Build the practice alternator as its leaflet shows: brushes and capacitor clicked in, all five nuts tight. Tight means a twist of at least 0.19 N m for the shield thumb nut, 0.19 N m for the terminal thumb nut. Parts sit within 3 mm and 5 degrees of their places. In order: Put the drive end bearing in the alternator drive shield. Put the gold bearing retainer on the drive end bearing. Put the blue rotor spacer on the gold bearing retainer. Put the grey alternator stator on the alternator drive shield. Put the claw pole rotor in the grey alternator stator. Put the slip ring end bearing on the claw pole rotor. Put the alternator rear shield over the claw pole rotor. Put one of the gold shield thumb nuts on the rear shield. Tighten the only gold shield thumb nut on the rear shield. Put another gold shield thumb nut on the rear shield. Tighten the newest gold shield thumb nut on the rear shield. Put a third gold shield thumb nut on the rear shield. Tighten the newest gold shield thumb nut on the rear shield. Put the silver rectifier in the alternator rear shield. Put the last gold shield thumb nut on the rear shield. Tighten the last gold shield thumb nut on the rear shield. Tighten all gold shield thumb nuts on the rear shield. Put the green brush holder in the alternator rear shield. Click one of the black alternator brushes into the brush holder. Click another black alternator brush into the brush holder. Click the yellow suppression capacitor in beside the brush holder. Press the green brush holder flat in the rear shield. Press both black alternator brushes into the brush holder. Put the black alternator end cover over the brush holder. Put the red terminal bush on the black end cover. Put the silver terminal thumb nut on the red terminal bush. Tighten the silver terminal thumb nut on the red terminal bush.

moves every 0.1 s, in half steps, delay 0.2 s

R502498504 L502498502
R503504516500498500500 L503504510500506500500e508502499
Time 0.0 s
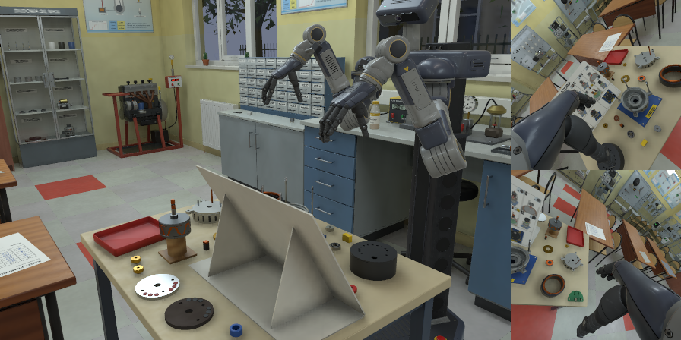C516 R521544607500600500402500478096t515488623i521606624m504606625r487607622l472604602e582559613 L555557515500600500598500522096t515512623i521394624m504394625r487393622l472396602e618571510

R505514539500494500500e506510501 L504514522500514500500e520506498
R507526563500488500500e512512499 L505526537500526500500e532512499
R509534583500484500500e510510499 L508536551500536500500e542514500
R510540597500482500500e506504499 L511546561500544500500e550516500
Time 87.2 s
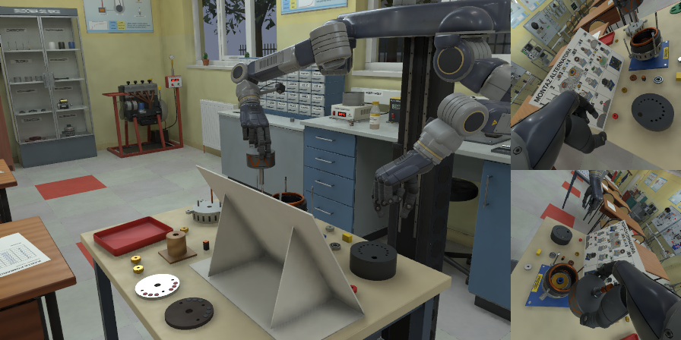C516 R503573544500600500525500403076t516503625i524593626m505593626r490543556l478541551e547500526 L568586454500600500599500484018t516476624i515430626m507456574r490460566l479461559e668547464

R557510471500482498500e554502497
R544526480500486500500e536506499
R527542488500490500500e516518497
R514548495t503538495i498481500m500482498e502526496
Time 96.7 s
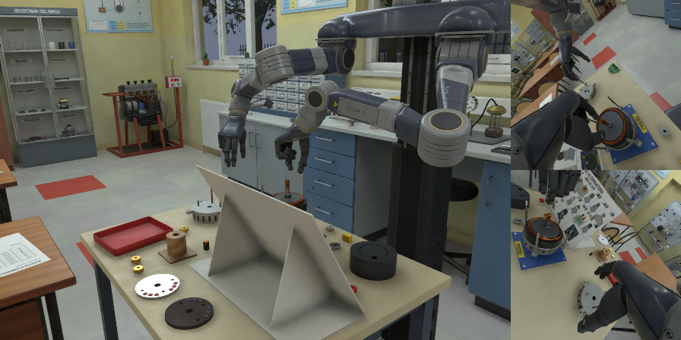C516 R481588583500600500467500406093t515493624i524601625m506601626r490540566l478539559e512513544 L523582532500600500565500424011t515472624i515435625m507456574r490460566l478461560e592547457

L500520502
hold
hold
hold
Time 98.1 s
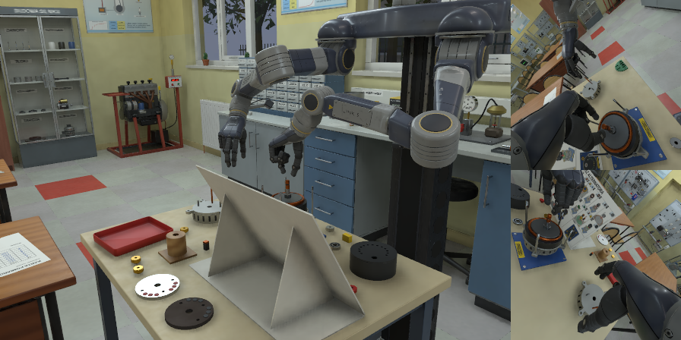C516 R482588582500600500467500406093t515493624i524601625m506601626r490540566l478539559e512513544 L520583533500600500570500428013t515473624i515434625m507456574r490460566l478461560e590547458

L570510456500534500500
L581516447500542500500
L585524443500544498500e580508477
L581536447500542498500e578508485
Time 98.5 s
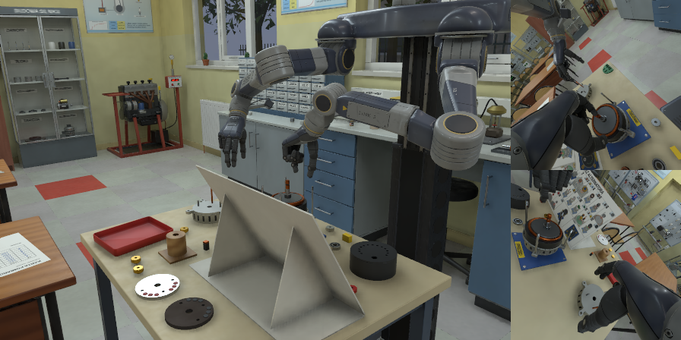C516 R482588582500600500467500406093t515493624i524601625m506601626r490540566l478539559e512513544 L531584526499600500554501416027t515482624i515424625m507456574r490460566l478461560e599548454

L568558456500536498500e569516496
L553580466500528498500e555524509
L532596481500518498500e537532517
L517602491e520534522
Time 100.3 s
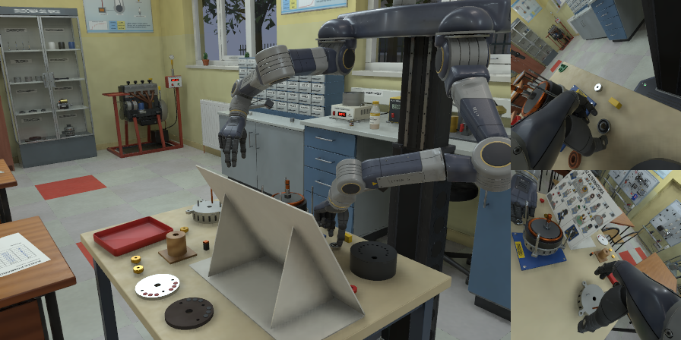C516 R482588582500600500467500406093t515493624i524601625m506601626r490540566l478539559e512513544 L550628513500600500522500402028t515483624i515424625m507456574r490460566l478461560e623563460

L502516500
hold
Lt500495501i500503501
Lt500489501i500510501
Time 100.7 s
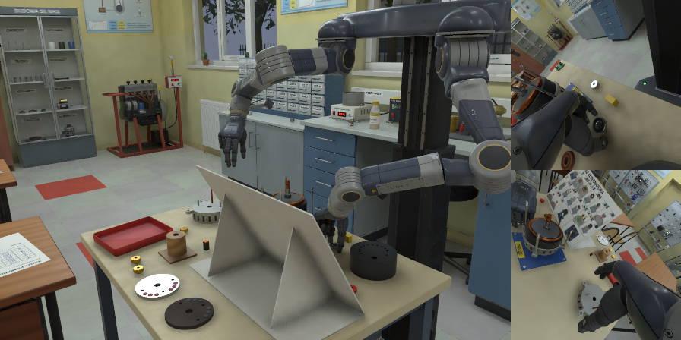C516 R482588582500600500467500406093t515493624i524601625m506601626r490540566l478539559e512512544 L550632513500600500522500402028t515483624i515424625m507456574r490460566l478461560e623564461

L502506500t500495500i500503500
Lt501488498i501510498m500500498r500499498l500500498
Lt501484497i502514497m500500497r500500497l501500497
Lt501485497m500500497
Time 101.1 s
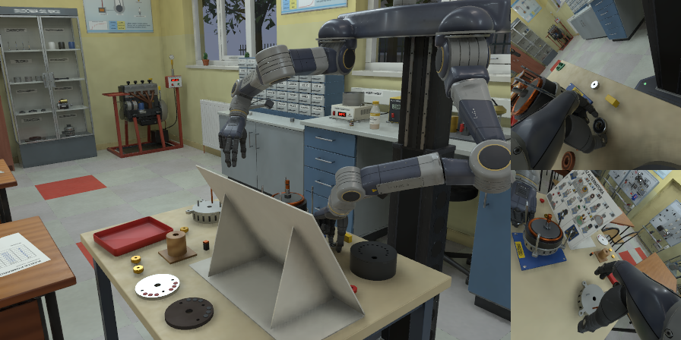C516 R482588582500600500467500406093t515493624i524601625m506601626r490540566l478539559e512513544 L550632513500600500522500402022t515479625i515429626m507456574r490460566l478461560e622564461

L502506504500500500500i501508498m500500497r500500497l501499497
Li501508498m500500497r500500497
Lm500500497l500500498
Lm500500497r500500497l500500498
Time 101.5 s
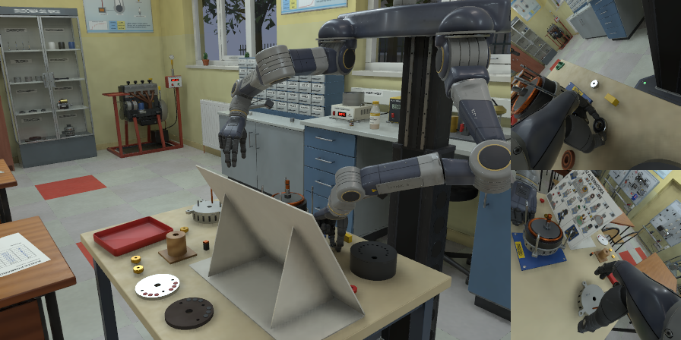C516 R482588582500600500467500406093t515493624i524601625m506601626r490540566l478539559e512513544 L550632513500600499522499402016t515476624i516435625m507456570r490460562l479460556e622564461

L502500502502500500500
L502496502m500500497r500499497l500499498
L502492502
L502488502
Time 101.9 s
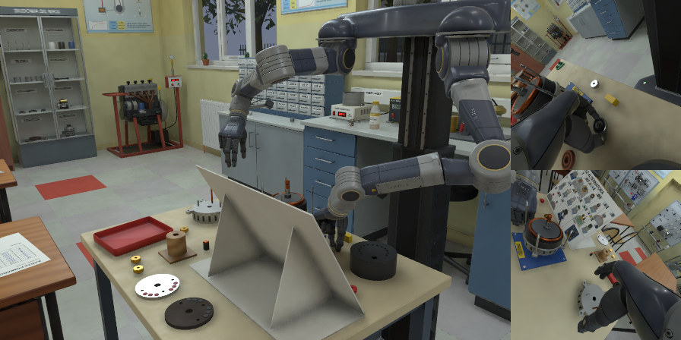C516 R482588582500600500467500406093t515493624i524601625m506601626r490540566l478539559e512513544 L550632513500600500522500402015t515475624i516434625m507456566r491460559l479460553e622564461

L502484502i501509498m500499498r499499499l500499498
L502480500
L502466500
L502448500i501510497r500498499e498480482
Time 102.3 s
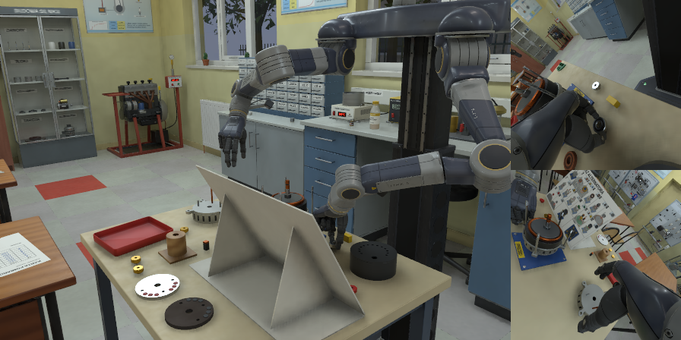C516 R482588582500600500467500406093t515493624i524601625m506601626r490540566l478539559e512513544 L550630513500600500522500402015t515475624i516433625m507456564r490459557l478459552e623564461

L502428500e496472476
L502412500e492470473
L498402504500498500500e488470475
L493400507500496500500e480468476
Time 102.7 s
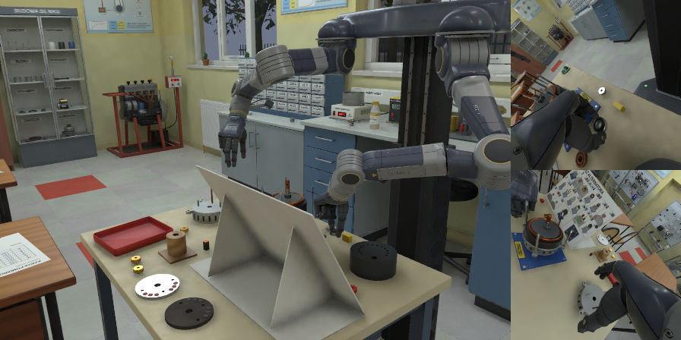C516 R482588582500600500467500406093t515493624i524601625m506601626r490540566l478539559e512513544 L550617513500600500522500402015t515474624i515433625m507455563r490457556l478458551e622558456

L481404516500490500500e468470481
L468412523500482500500e455472486
L451424534502472498500e442474493
L438436543502466500500
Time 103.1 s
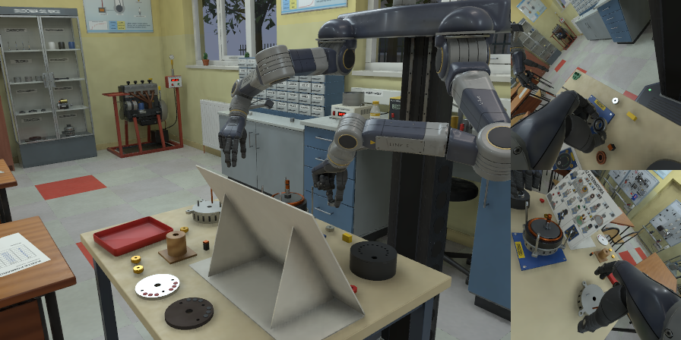C516 R482588582500600500467500406093t515493624i524601625m506601626r490540566l478539559e512513544 L548598514499600500526500403015t515474624i515433625m507455563r490457556l478458551e619553452

L430448548500462500500
L427458552500460500500
L432466548500462500500
L440476541500466502500
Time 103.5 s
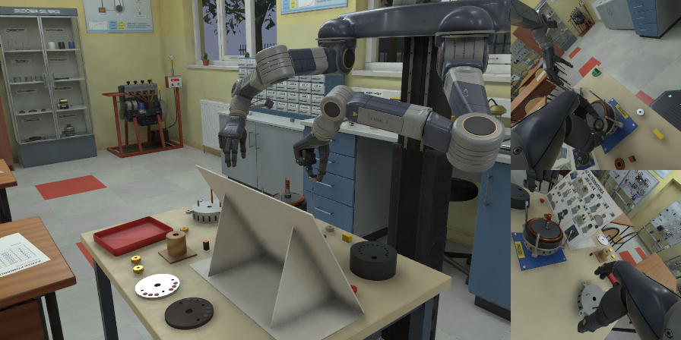C516 R482588582500600500467500406093t515493624i524601625m506601626r490540566l478539559e512512544 L533582524500600500552500414015t515474624i515433625m507455563r490457556l478458551e599547453

L455498530500474502500e456492518
L472520522500482502500e477502514
L487536511500490502500
L498538504
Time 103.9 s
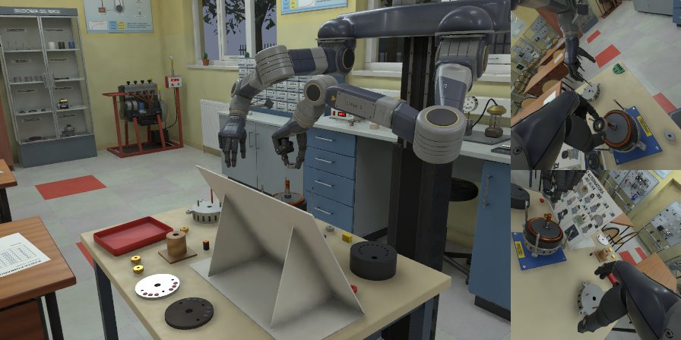C516 R482588582500600500467500406093t515493624i524601625m506601626r490540566l478539559e512513544 L521579532500600500568500427015t515474624i515433625m507455563r490457556l478458551e590545457

L502524500
hold
L502500500500500500500
hold
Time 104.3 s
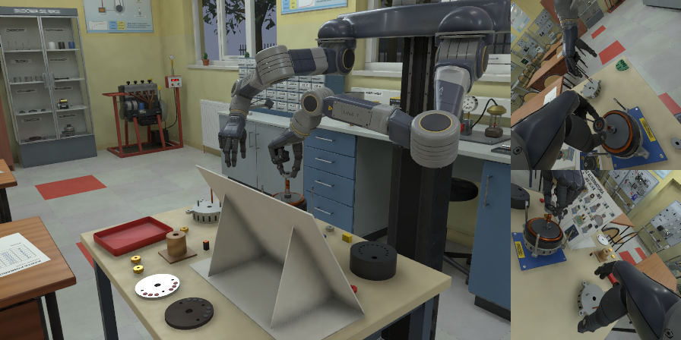C516 R482588582500600500467500406093t515493624i524601625m506601626r490540566l478539559e512513544 L519586533500600500571500430015t515474624i515433625m507455563r490457556l478458551e590548459

hold
L504502502502500500500
L502506504506500503500t500490498
L502510502
L502510500
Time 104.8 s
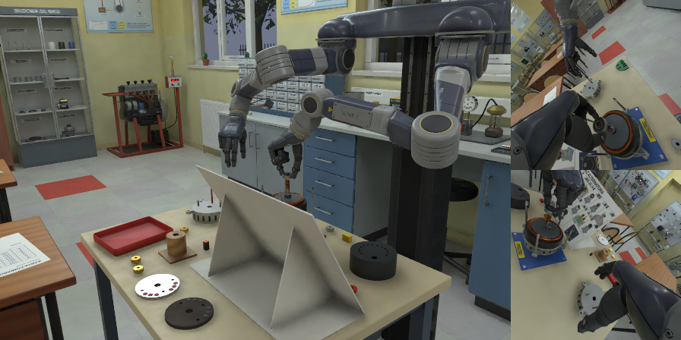C516 R482588582500600500467500406093t515493624i524601625m506601626r490540566l478539559e512513544 L519586534500600502571501430015t515474624i515433625m507455563r490457556l478458551e590548459

L502510500
L502510502
L502510500
L502508500
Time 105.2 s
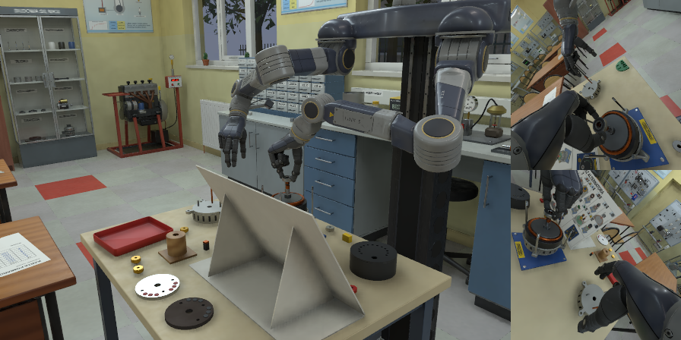C516 R482588582500600500467500406093t515493624i524601625m506601626r490540566l478539559e512513544 L519589534499600503571503430015t515475624i515434625m507455563r490457556l478458551e592551459

L504508500
L504510500
L502510500
L502510500
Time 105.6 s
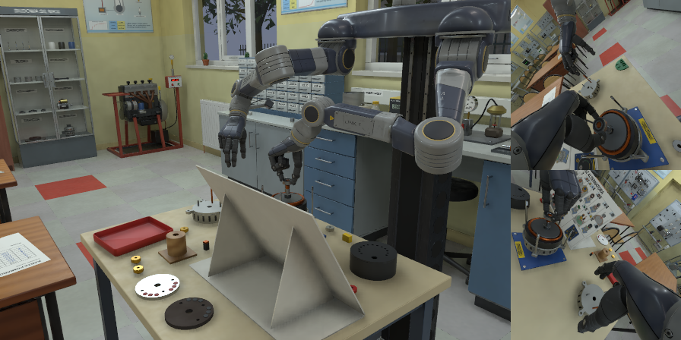C516 R482588582500600500467500406093t515493624i524601625m506601626r490540566l478539559e512513544 L519591534499600503571503430015t515475624i515434625m507455563r490457556l478458551e593552460

L502510502
L502508502
L504508502
L504510500
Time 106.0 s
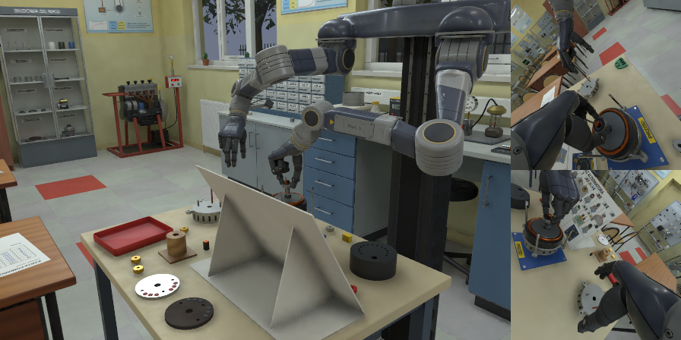C516 R482588582500600500467500406093t515493624i524601625m506601626r490540566l478539559e512513544 L519594534499600503571503430015t515475624i515434625m507455563r490457556l478458551e593553460

L502510500
L502508500
L502508500
L502510500
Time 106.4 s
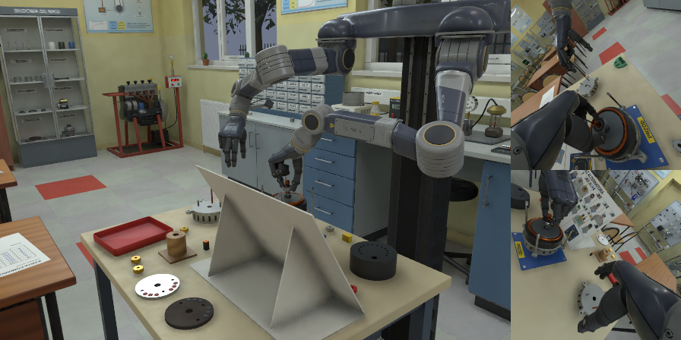C516 R482588582500600500467500406093t515493624i524601625m506601626r490540566l478539559e512513544 L519596534499600503571503430015t515475624i515434625m507455563r490457556l478458551e594554461

L502510500e500498498
L502510500
L502506500
hold
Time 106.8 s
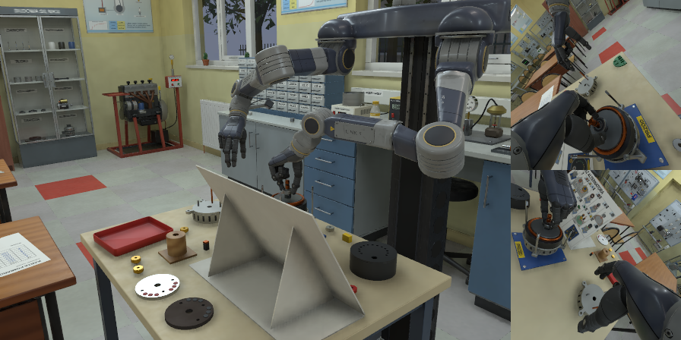C516 R482588582500600500467500406093t515493624i524601625m506601626r490540566l478539559e512513544 L519598534499600503571503430015t515475624i515434625m507455563r490457556l478458551e594554461

hold
Lt500493499i501507499
Lt500498500i500502500
Lt500501500i500499500
Lt500502500i500498500
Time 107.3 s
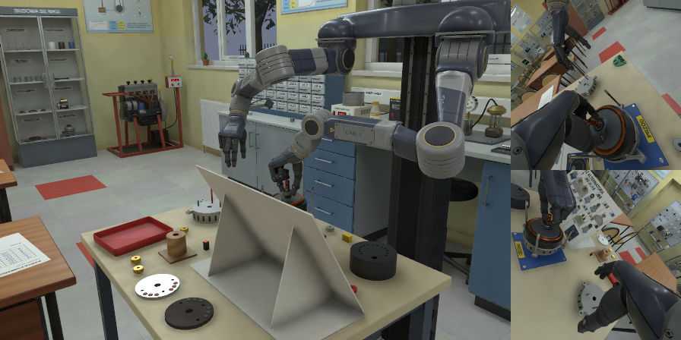C516 R482588582500600500467500406093t515493624i524601625m506601626r490540566l478539559e512513544 L519599534499600503571503430016t515475624i515433625m507455563r490457556l478458551e594555461

Lt500503500i500497500
Lt500503500i500497500
Lt500503500m500501502r500501502l500501501
Li500498500m500501506r500502504l500501503
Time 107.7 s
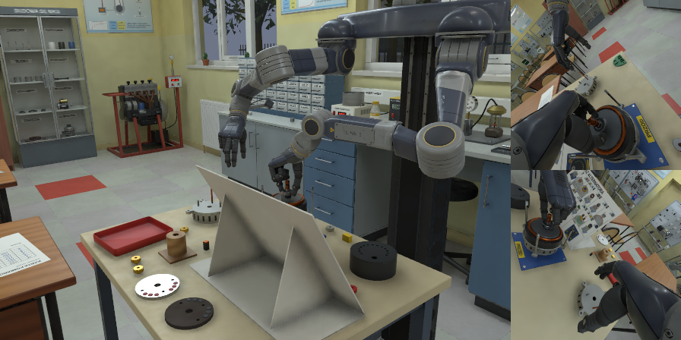C516 R482588582500600500467500406093t515493624i524601625m506601626r490540566l478539559e512513544 L519599534499600503571503430020t515478624i515430625m507455563r490457556l478458551e594555461

Li500498500r500503505l501502506
Li500498500m499500506r500501506l500501504
L502494500m499500506
L502472500m500500502r500499503l500500502
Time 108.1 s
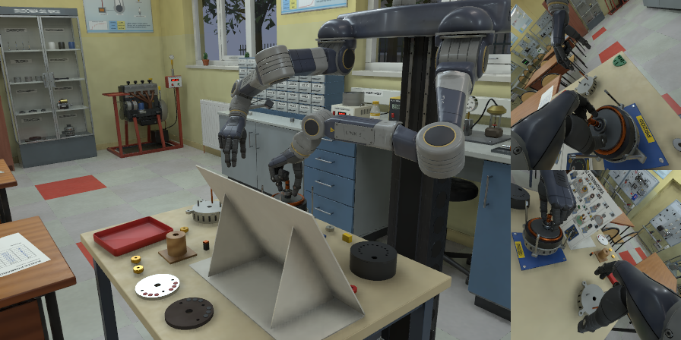C516 R482588582500600500467500406093t515493624i524601625m506601626r490540566l478539559e512513544 L519599534499600503571503430023t515480624i515427625m507456569r490460561l478460556e594555461

L504446500m500500503r500500502
L504422500
L502412502r500501501l500500502e473458486
L502424502r500501501e475460488
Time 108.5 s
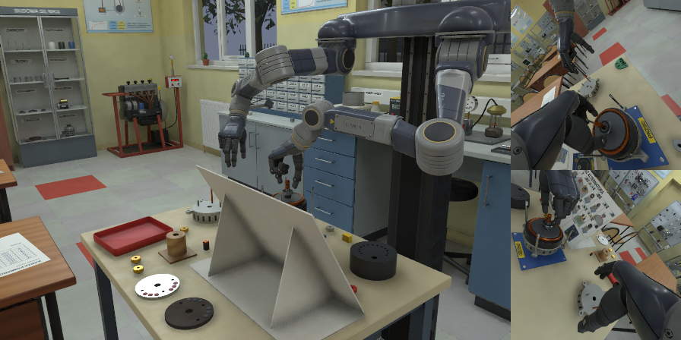C516 R482588582500600500467500406093t515493624i524601625m506601626r490540566l478539559e512513544 L519591534499600503571503430024t515480624i515426625m506456573r490459564l478460557e593552460

L502446500e485472493
L502472500r500500501l501501501
hold
hold
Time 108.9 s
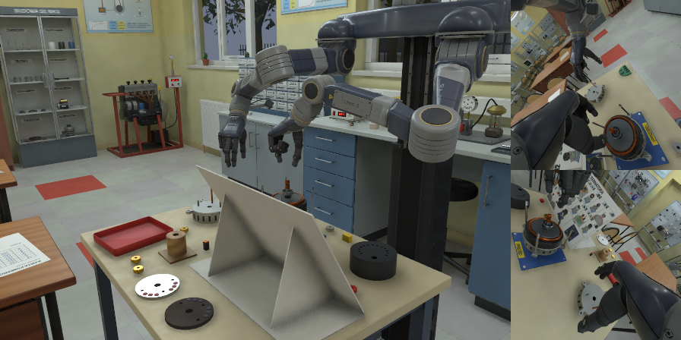C516 R482588582500600500467500406093t515493624i524601625m506601626r490540566l478539559e512513544 L519576534499600503571503430024t515480624i515426625m506457574r490460566l478460559e588545458

hold
B499498500
B497491501
B494482503
B491473504
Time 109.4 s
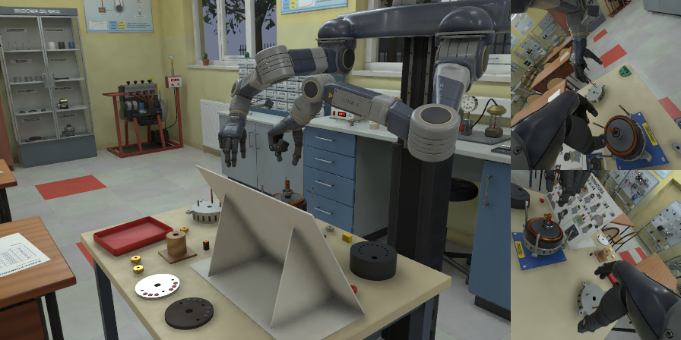C516 R481588583500600500467500406093t515493624i524601625m506601626r490540566l478539559e512513545 L519576534499600503571503430024t515480624i515426625m506457574r490460566l479461560e588544459

B489465505
B486457505
B484451506
B483446508
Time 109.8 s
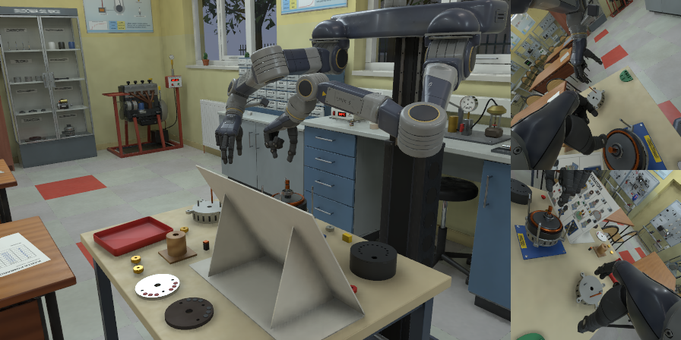C516 R477588594500600500468500405093t515493624i524601625m506601626r490540566l478539559e509513554 L515576546499600503572503431024t515480624i515426625m506457574r490460566l479461560e586544468

B482441509
L502500502 B480438508
B479437508
B479436509
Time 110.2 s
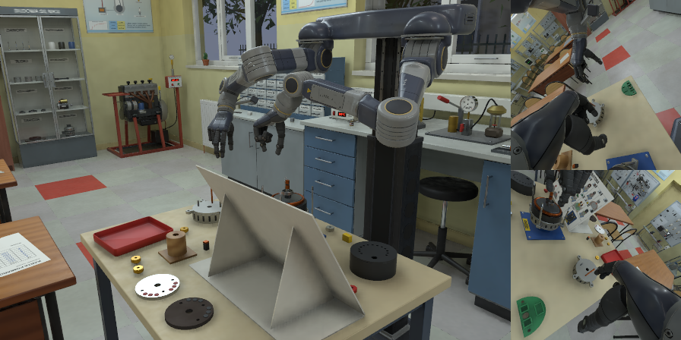C516 R467588618500600500471500404093t515493624i524601625m506601626r490540566l478539559e499513581 L507576571499600503574503433024t515480624i515426625m506457574r490460566l479461560e578544498

B480436509
B480438508
B481442508
B483447508
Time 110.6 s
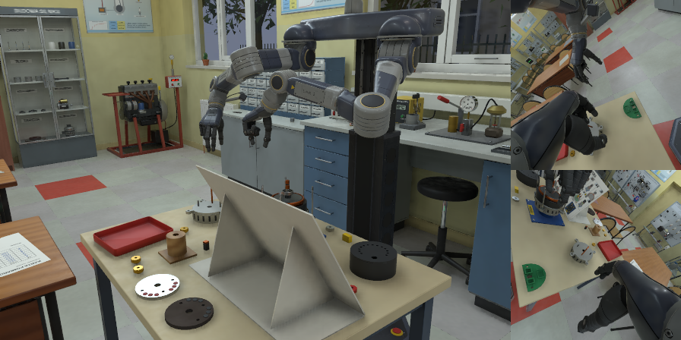C516 R458588639500600500473500404093t515493624i524601625m506601626r490540566l478539559e492513600 L498576594499600503576503435024t515480624i515426625m506457574r490460566l479461560e573544518

B485452507
B487458505
B489466504
B491474504
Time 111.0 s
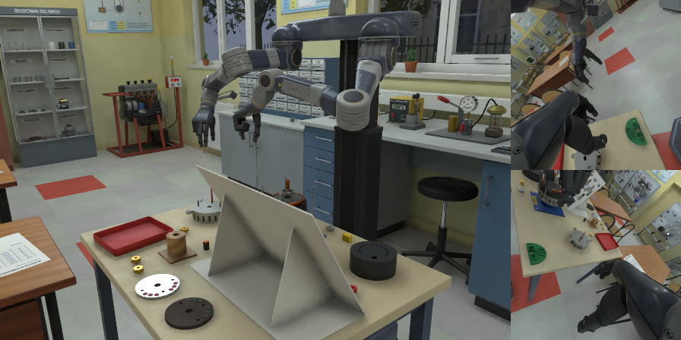C516 R449588659500600500475500403093t515493624i524601625m506601626r490540566l478539559e484513620 L490576614499600503577503436024t515480624i515426625m506457574r490460566l479461560e566544541

B494483503
B497492501
B499493503
B497484509
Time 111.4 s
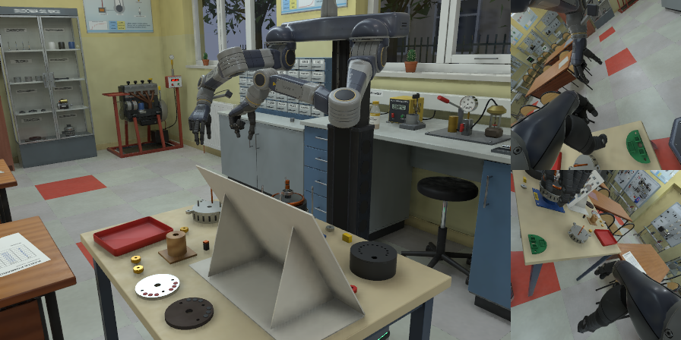C516 R445588667501600499476500403093t515493624i524601625m506601626r490540566l478539559e480512631 L486576623499600502578503437024t515480624i515426625m506457574r490460566l479461560e563544552

B495469516
B493457521
B492450525
B491449526
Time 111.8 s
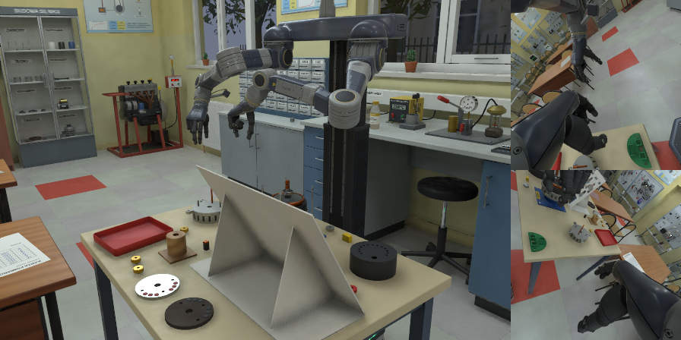C516 R439587670500600500480500402093t515493624i524601625m506601626r490540566l478539559e474513638 L483576627498600503580504441024t515480624i515426625m506457574r490460566l479461560e561544563

B492453524
B494462519
B496475513
hold
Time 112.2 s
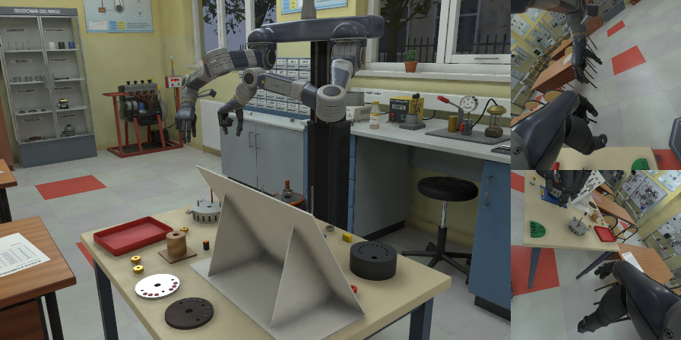C516 R426588680501600499487499401093t515493624i524601625m506601626r490540566l478539559e465513648 L473576641499600502584502446024t515480624i515426625m506457574r490460566l479461560e557544579

hold
hold
hold
hold
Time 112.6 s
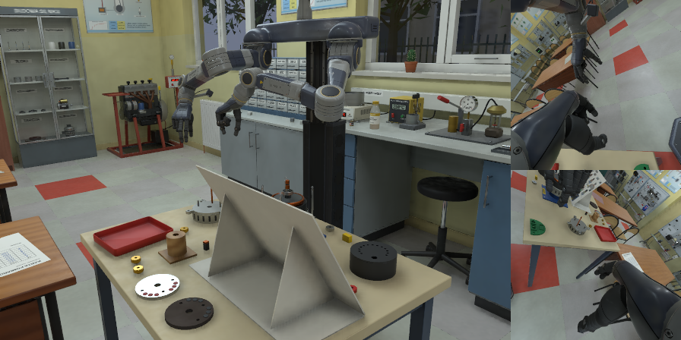C516 R426588680500600500488500401093t515493624i524601625m506601626r490540566l478539559e465512649 L473576641498600503585503447024t515480624i515426625m506457574r490460566l479461560e557544581

hold
hold
hold
hold
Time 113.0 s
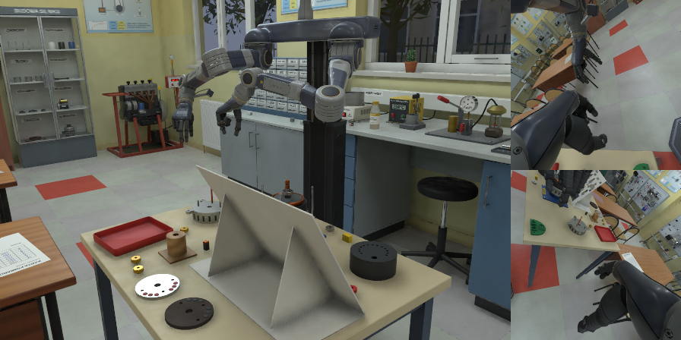C516 R426588680500600500488500401093t515493624i524601625m506601626r490540566l478539559e464513649 L473576641498600503585503447024t515480624i515426625m506457574r490460566l479461560e557544581

hold
Rt500499500i499500500m499494499
Rt500498500i496502500m498471493
Rt500496499i493504499m499450472
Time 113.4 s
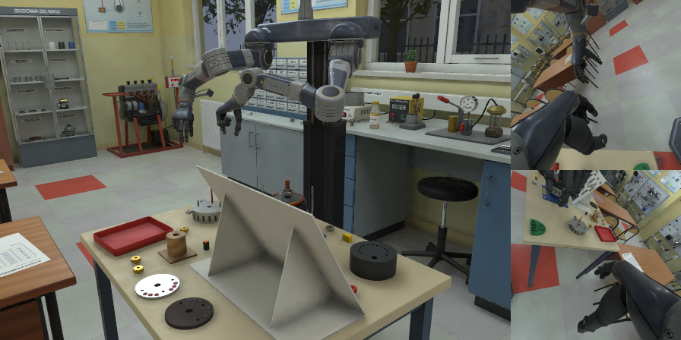C516 R426588680500600500488500401093t515492624i524601625m506599625r490540566l478539559e464513649 L473576641498600503585503447024t515480624i515426625m506457574r490460566l479461560e557544581

Rt500496499i493503499m500454457
Ri495502499m503476462
Rm501493480
Rm500498493
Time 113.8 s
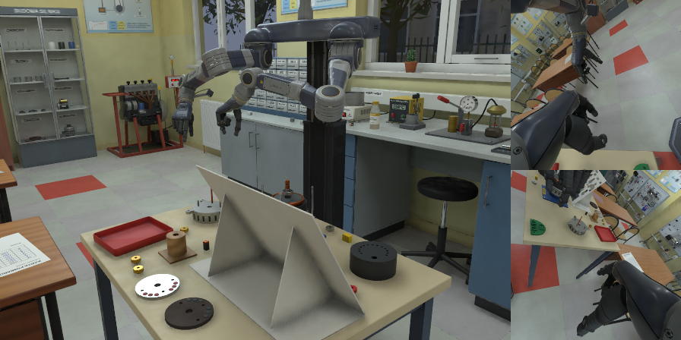C516 R426588680500600500488500401072t515489623i516605624m506546590r490540566l478539559e464513649 L473576641498600503585503447024t515480624i515426625m506457574r490460566l479461560e557544581

Rm500499495
R502500498t500504501i500496501 L502500498t501505500i500496500
R508504483498506498500t500512502i500489502 L501506484502492502500i500495500
R512510459494512495500t500512501i500488501 L501516464506484503500t500504500
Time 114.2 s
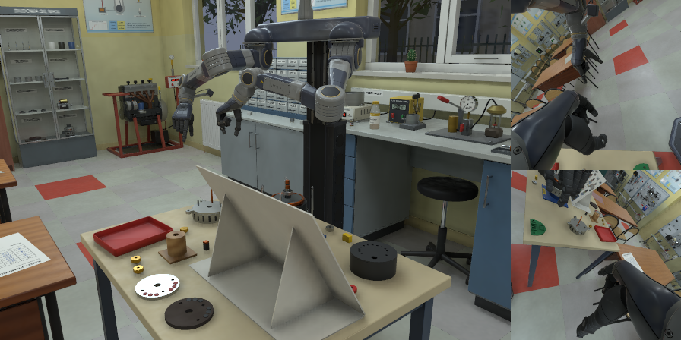C516 R426588680500600500488500401072t515488623i515605624m506543575r490540566l478539559e464513649 L473576641498600503585503447024t515480624i515426625m506456574r490460566l479461560e557544581

R518516433490518495500t500512500i500487500 L501526442510476505500
R521522418491522493500t500510500i500489500e548478478 L501532424512470505500
R524524408489526491500t500512500i500488500e552472478 L500536412514466505500
R524524404489528489500t500503500i500498500e552474482 L498540407514464505500
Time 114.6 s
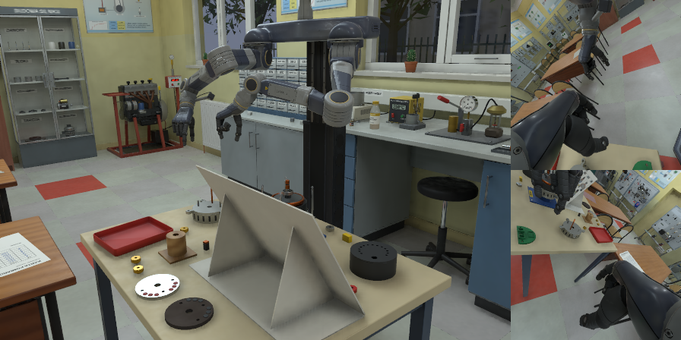C516 R429592666505600494476495403046t515504625i515587625m506543574r490540566l478539559e472510645 L472582629495599509592508463031t515485624i515421625m506456574r490460566l479461560e567551582

R524526404489528487500t500506500i500495500m500500499r500500499l501501499e554476483 L498542407514462503500
R522526404489526489500t500503500i500496500m500501500r500501500l501500500e551486486 L498540407516462503500
R522526406491526489500e568512484 L496540407516462501500
R524526404491526487500t500503500m500500501r500500501l500500501e584536483 L496540407516462501500
